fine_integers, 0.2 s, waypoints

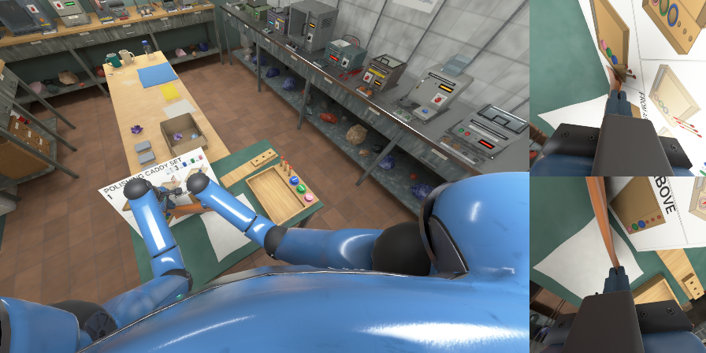R 472 133 147, 17 -2 -99, 98 -10 17, 3. L 492 323 146, 17 -2 -99, 98 -11 17, 3. Base. Head -12 57. Camera 100 -15 869, 53 -11 -84, -21 -98 0
47215,13342,14665,22376,20129,1750,262,49180,32307,14631,22392,20074,1719,286,0,0,0,-2099,9961

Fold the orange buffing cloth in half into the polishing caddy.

47135,13330,14717,22361,20112,1754,508,49093,32339,14672,22381,20061,1745,562,93,81,-62,-2093,9960
